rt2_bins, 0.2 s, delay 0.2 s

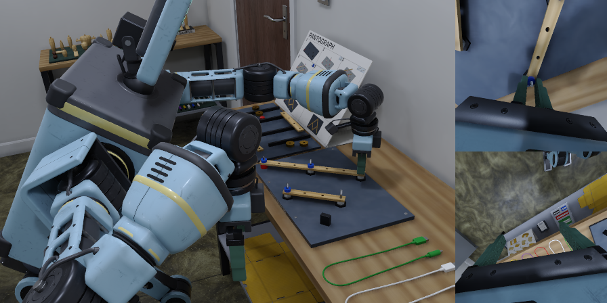R 349 -384 231, 0 -1 -100, 0 100 -1, 110. L 671 153 45, 3 10 -99, 26 96 11, 16. Base. Camera 386 -995 744, -6 88 -48, 100 3 -8

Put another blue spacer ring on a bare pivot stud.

0 128 128 128 128 128 128 0 128 128 128 128 128 128 255 128 128 128
